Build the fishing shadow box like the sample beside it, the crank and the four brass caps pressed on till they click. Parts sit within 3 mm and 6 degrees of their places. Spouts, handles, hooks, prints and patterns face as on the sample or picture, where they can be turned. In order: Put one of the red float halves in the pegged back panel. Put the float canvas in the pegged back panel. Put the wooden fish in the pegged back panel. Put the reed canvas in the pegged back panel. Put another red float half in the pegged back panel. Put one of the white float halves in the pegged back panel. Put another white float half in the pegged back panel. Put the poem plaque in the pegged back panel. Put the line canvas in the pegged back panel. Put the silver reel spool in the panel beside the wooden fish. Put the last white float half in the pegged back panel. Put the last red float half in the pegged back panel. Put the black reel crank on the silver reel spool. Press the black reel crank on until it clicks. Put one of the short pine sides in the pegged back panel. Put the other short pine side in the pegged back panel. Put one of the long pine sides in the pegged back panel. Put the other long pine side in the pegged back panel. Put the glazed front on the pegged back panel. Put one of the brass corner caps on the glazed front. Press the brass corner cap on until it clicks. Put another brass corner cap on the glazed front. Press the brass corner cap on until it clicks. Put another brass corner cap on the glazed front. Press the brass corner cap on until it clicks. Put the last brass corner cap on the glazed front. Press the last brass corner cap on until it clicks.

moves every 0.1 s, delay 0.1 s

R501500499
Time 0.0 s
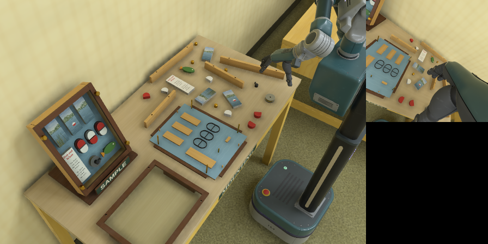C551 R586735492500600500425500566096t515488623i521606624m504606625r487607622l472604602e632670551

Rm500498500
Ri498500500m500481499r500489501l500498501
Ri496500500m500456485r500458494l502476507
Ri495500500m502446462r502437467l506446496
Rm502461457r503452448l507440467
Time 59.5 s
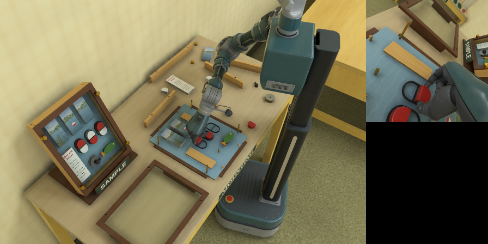C551 R517830488498600502440500420020t515522624i515569625m507545564r490543556l478542551e555781586

R500508499t501509498i501492498
R501506499t501511498i501490498
R501505499t501513497i501489498m500500499
Rt501515497i501488498
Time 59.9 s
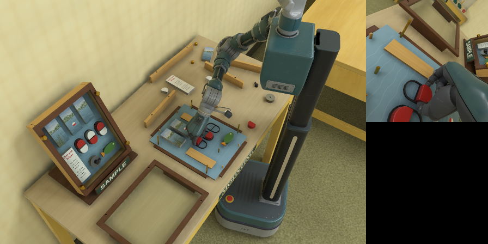C551 R517832488498600502440500420019t515522624i515568625m507545564r490543556l478542551e555781586

Rt502517496i502486496
Rt502518496
hold
hold
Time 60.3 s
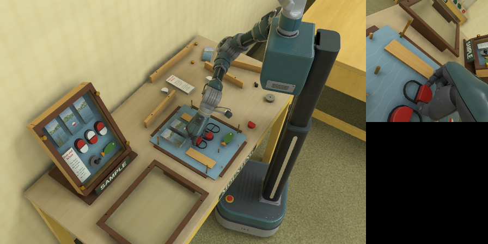C551 R517832488497600502440500420019t515523624i515567624m507545563r490543556l478542551e555781586

R501505500t503525493i503479494
R501507500t503528491i504476492
R501508500t503529491i504475492
R502509500
R502510500
Ri504475491
hold
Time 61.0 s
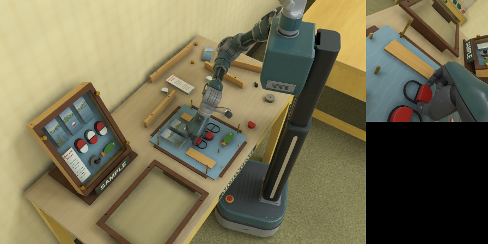C551 R517832488497600502440499420018t515523624i515567624m507545563r490543556l478542551e555781586

hold
R501508500t501515497i502487497
R501506500t500501500i500500501
R501505500t500499500i500501500
R501503500500500500500t500499500i500502500
R501500499t500499500i500502500
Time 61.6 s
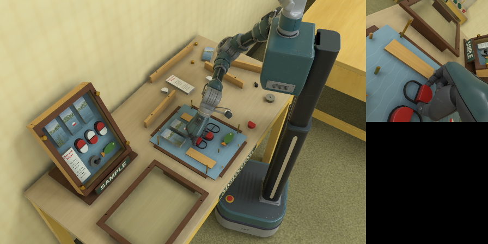C551 R516832488498600502440500420021t514521624i515569625m507545563r490543556l478542551e555781586

R501497499t501498500i500503500
R501487499t501492500i500510500m500499504r500498503l501498502
R499477502500501501500t501490500i500510500m500498507r500499503l500499503
R494469513500505501500t500494500m500498507r500498507l500498506
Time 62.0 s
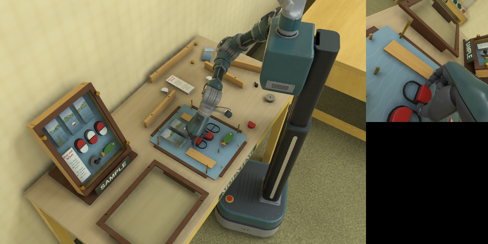C551 R516829488497600502440500420030t515515624i515576625m507544565r490542558l478541552e554780587

R487469526500511500500t500499500m500500506l500499504
R480477540500516499500m500500505r500500503
R476486549500520499500r500500502l501500502e512488529
R474494554500524499500r500500502e517490529
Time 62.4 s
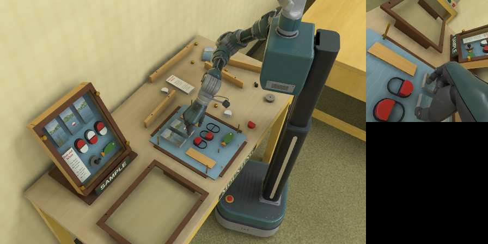C551 R510818500498600502427500431034t515512624i515580625m507543573r490541563l478539557e556776596

R473497554499526500500e518493525
R474500553500527500500i500501501r500500501l500500501
R473500554500527500500
R473500554500527500500
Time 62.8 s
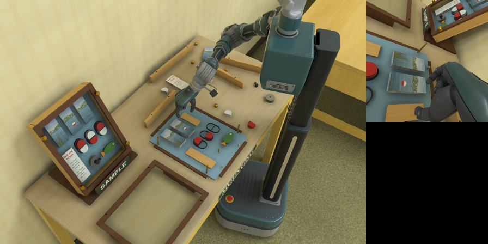C551 R500817522499600501408500461035t515512624i514581625m507543574r490541565l478539559e563774604

R473500555500528500500
R474500554500527500500
R474501554500526500500e506494509
R474502553500525500500e503493508
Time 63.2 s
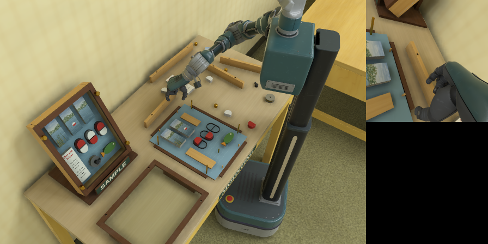C551 R489817545500600501400500498035t515512624i515581626m507543574r490541566l478539559e568773609

R474504553500523500500e501494506
R477510546500519500500e501498503
R481516538500515501500e501500500
R488521524500510501500
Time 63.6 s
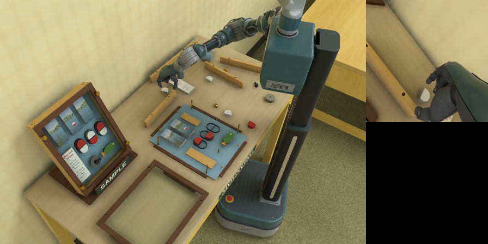C551 R479820565501600500404501527035t515512624i515581626m507543574r490541566l478539559e568771610

R494522513
R499515503
R500505499501500500500
R501500498
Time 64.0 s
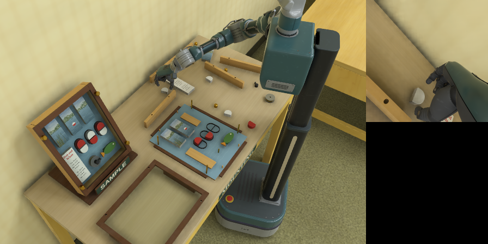C551 R477827570500600500406500533035t515512624i515581626m507543574r490541566l478539559e569773609

hold
hold
R501503499t500505500i500495500
R501506498
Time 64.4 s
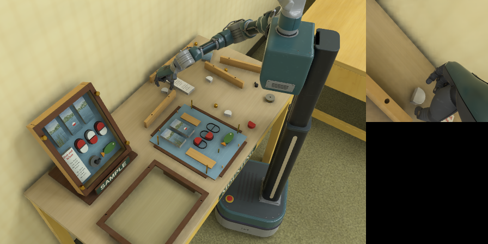C551 R477827570500600500406500534034t515513624i515581626m507543574r490541566l478539559e569773609

R501509498t500505500i501495500
R501509498t500504500i501493500
R501509499t500504500
R500506499t500504500i500494500
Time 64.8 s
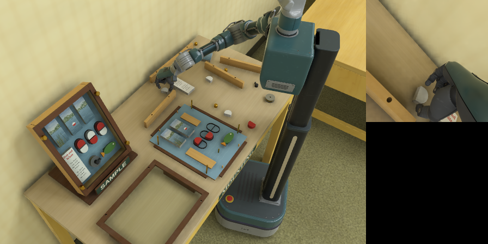C551 R477831570500600500406500533024t515519624i515573626m507543574r490541566l478539559e569774608

R500503499t500504500i500494500
R500501499t500504500i500494500
Rt500503500i500495499
Rt501510498i501490497m500500498r500500498l501500499
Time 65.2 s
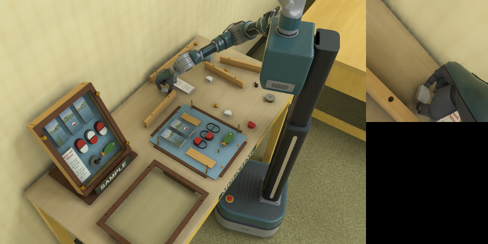C551 R477832570500600500406500534020t515521625i515568626m507543574r490541566l478539559e569774607

Rt501516496i502484495m500500497r500500497l501500497
Rt501518496i502484495m500500497r500500497
Rt501519496i502482495m500500497r500500497l501500497
R501495498m500500497r500500497
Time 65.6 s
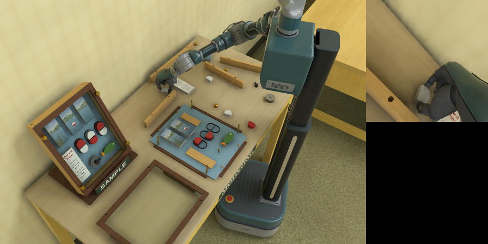C551 R477833570500600500406500534018t515522624i515567625m507543571r490541563l479539556e569775607

R501487498m500500497l500500498
R503476496500498500500m500500497r500500497l500500498
R506467492500494500500
R514465481500488500500m500500497r500501497l500501498
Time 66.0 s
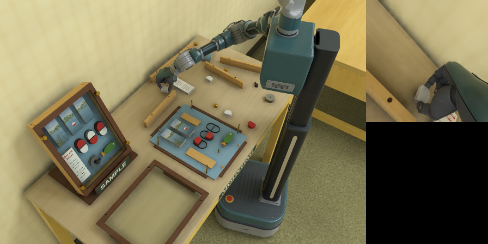C551 R477826569500600500405500532017t515523624i515567626m507543567r490540559l479539553e569772610

R522469467500482500500e502489512
R530478456500478500500e502492509
R533487450499475500500m500501498r500501499l500501499
R535495448499473500500
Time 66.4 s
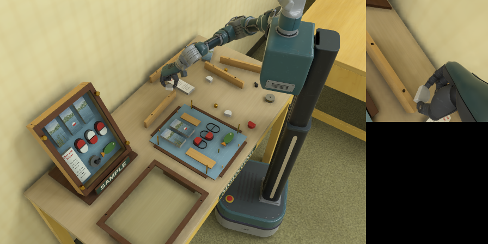C551 R486815556500600500400500507018t515523624i515567626m507543564r490541557l478541552e570769613

R535499448500471500500
R535500447500470499500m500501499r499501499
R535500447499470499500
R535500447499471499500e489501493
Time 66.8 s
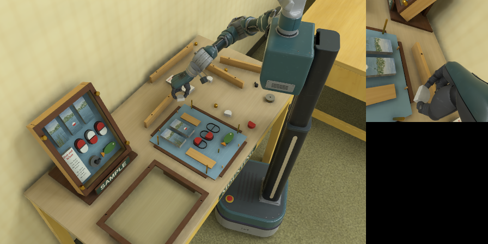C551 R500815535500600500405500468018t515523624i515567626m507545563r490542556l478541551e569771611

R535500447499471499500
R535501448500473500500
R535503448500475500500
R532508452500478499500
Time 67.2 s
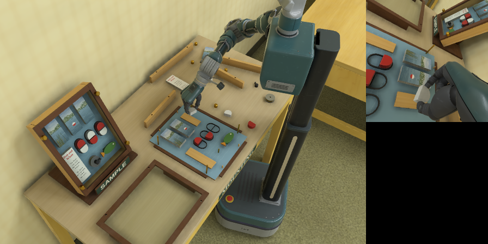C551 R514815515501600500425500434018t515523624i515567626m507545562r490543556l478541551e563773605

R527515459499482499500
R519520471499488499500
R512522483500493500500
R505518493
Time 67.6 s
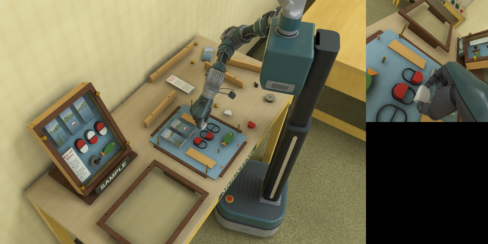C551 R523821500502600499441501419018t515523624i515567626m507545562r490543556l478541551e561777598

hold
Rt500518496
hold
hold
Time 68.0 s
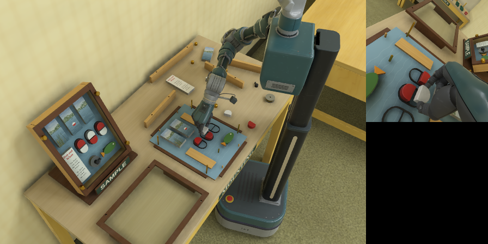C551 R524825499502600500442501418018t514523624i515567626m507545562r490543556l478541551e561778598

R502501499501500502500
R503502499502499504500
R503505499
R501509499
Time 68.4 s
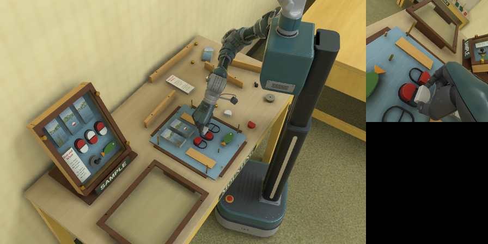C551 R524825499498600501443500418018t514523624i515567626m507545562r490543556l478541551e562779598

R500512499
R501511499
R501509499
R501508499e500499500
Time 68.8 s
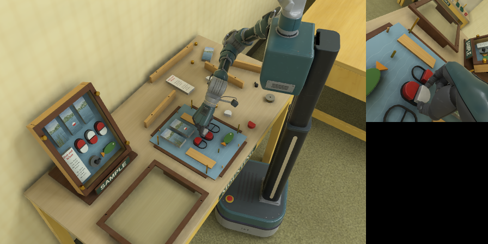C551 R524829499498600501443500418018t514523624i515567626m507545562r490543556l478541551e564780597

R501508499
R500509499
R501509499
R501508499t504518496i503483495
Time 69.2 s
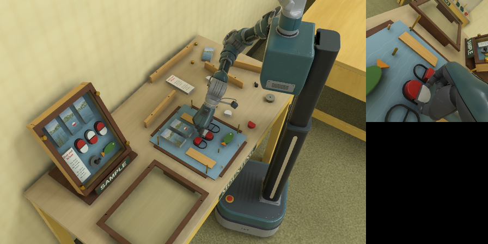C551 R524831499498600501443500418018t513522624i515566625m507545562r490543556l478541551e563780597

hold
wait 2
R502506499t502510498i501492498
R502505499t500501500i499500500
R502503499500500500500t500499500i500501500
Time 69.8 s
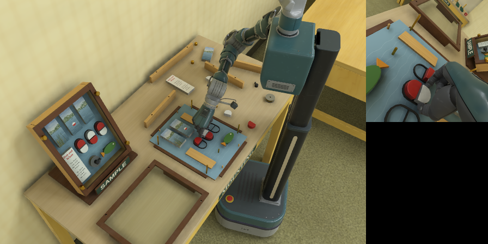C551 R524832499498600501443499418019t513521624i515565625m507545562r490543556l478541551e563780597

R501501499t500499500i500502500
R501500499t500499500i500503500
R500497499t500498500i500504500
R501488500t501492500i500512500m500499504r500500503l500500502
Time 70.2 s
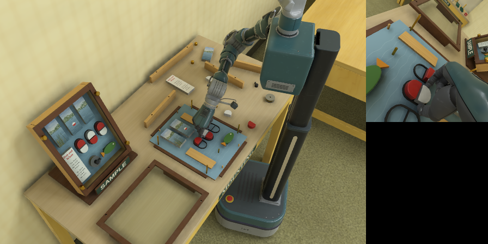C551 R524832499498600501443499418022t512519624i515567625m507545562r490543556l478541551e564780597

R501478504499499500500t502490500i500517500m500498507r500499504l500499503
R503476519500494500500t502495500i500512500m499499508r500498507l501498506
R505480535500488500500i500504500m499500506
R506487550501481500500t501502500i500499500m500500505r500501503l500500503
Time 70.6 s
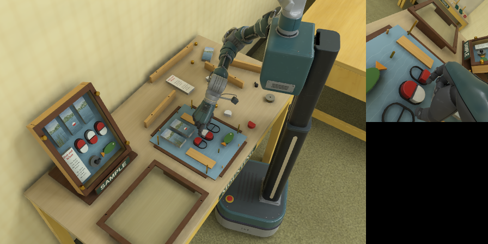C551 R525824504497600500447499415037t514511624i515583625m506543570r490541562l478540556e563773605

R508493556500476499500m500500503r500500502l500500502
R507497559500472499500i500499500r500500502
R507500559500471499500
R506500557501470499500r500499501l501500501
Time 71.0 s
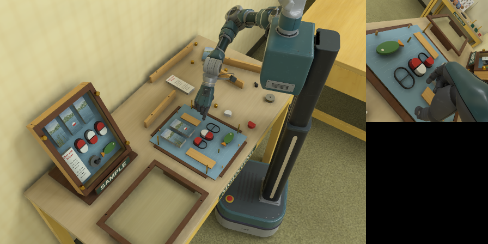C551 R528821527498600499478499402035t515513624i515582625m506543574r490541565l478539559e568752623

R507501556501470499500
R507500555500470499500
R507500555500470499500
R507500556500469499500
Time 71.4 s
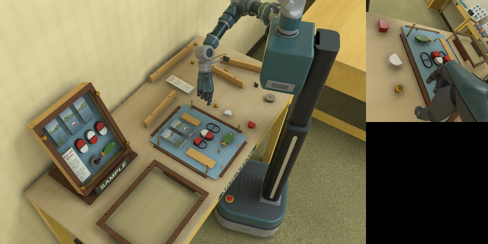C551 R530821549498600499518499402035t515513624i515582625m506544574r490540566l479539559e574743629

R507501557501469499500
R507501558501471499500e506490505
R507502558501473499500e504490504
R507505554501477499500e504493503
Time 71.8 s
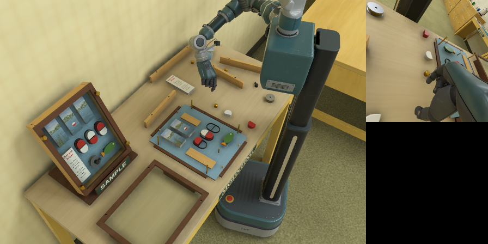C551 R533821572499600498555499416035t515513624i515582625m506544574r490540566l479539559e578739632

R507509547502482499500e504497502
R505514533502488499500e501502500
R503517520e498505498
R502512508501498500500
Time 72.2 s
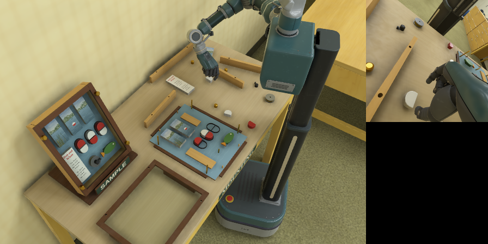C551 R535825589500600499572499430035t515513624i515582625m506544574r490540566l479539559e579739632

R501505502501499500500
hold
hold
hold
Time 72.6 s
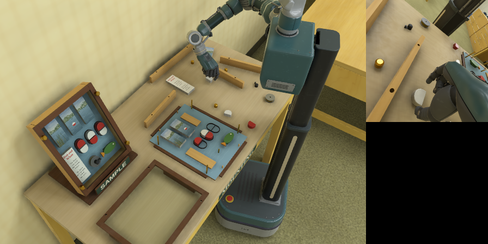C551 R535828591500600500573500431035t515513624i515582625m506544574r490540566l479539559e578740632

R500502499t500504500i500495500
R499505498
R500508498500501500500t500504500i500495500
R500509499t500504500i500496500
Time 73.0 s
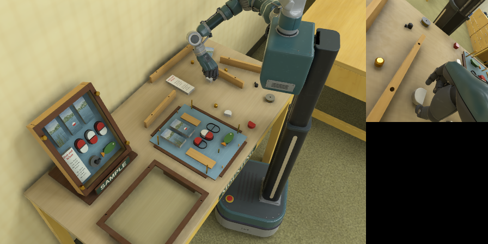C551 R535830590500600500573500431029t515516624i515577625m506544574r490540566l479539559e578741631

R501507499t500504500i500496500
R500505499t500504500i500496500
Rt500504500i500496500
R501501499t500504500i500496500
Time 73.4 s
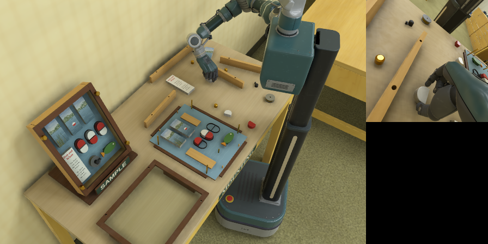C551 R535832591500600500572500431022t515521625i515572625m506543574r490540566l479539559e577742631

R501500499t500504500i500496500
Rt500501500i500499500
Rt501507499i501494499m500500499r500500499l500500499
Rt501513497i502487497m500500497r500500497l500500497
Rt501517496i502483496m500500497
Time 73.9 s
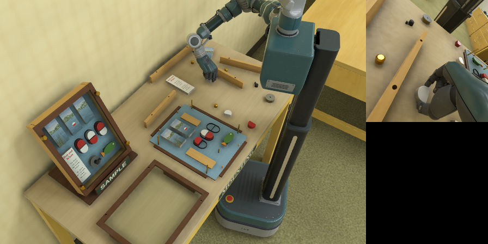C551 R535832591500600500572500431019t515523625i515571625m506543573r490540565l479539559e577742631

R501495498m500500497r500500497l501501497
R501486498t501517496i502483496m500500497r500500497
R500477492500502501500m500500497l501501498
R499470482500507501500m500500497r500500497l500500498
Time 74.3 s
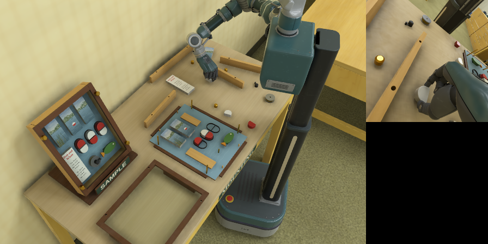C551 R535829590500600500572500431017t515524624i516569625m506544569r490540561l479540555e579740632

R497472467500512500500
R495478452500517500500t502518495m500500497r500501497l500500498e495496500
R493487441500521500500
R493494436500524500500
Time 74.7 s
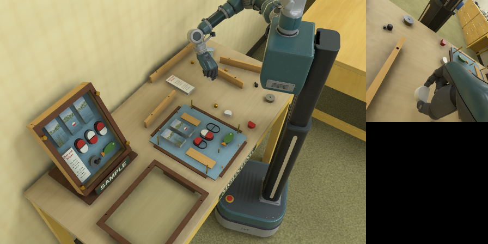C551 R533819576499600500558500419017t515524624i516570625m506544565r490540558l478540553e577739632

R494499435499526500500t502517496m500501498r500501499l500501499
R494500435499527501500e485511491
R494500435499529501500e482509490
R494500435500530501500r500501499l500501499e478511487
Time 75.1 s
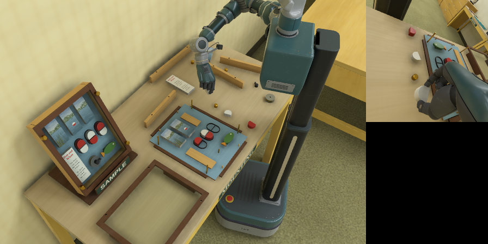C551 R530818551500600500526500404018t515524624i516570625m506545563r490541557l478541552e571743628

R493500435500530501500e476518482
R493500435499529501500
R493500434499529501500
R494500434499528501500
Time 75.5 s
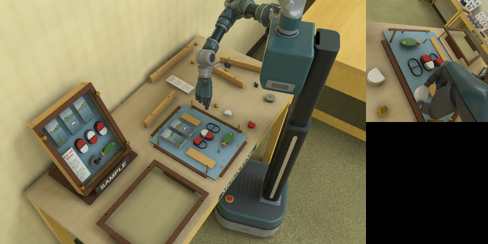C551 R527818526500600500486500401018t515524624i516570625m506545563r490542556l478542551e560752619

R493500434499527501500
R493501435500525501500
R493504439500522501500
R493507445500518501500
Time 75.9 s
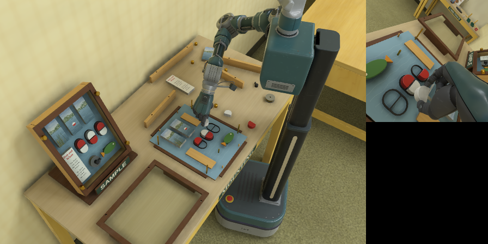C551 R524819500500600500453500412018t515524624i516570625m506545563r490542556l478542551e553771599

R495512458500513501500
R497516472501507501500
R499515486501503501500
R500509494500501501500
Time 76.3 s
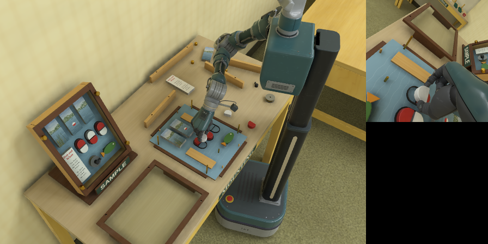C551 R522824485500600501440500420018t515524624i516570625m506545563r490542556l478542551e552779585

hold
hold
hold
R501500499500501501500
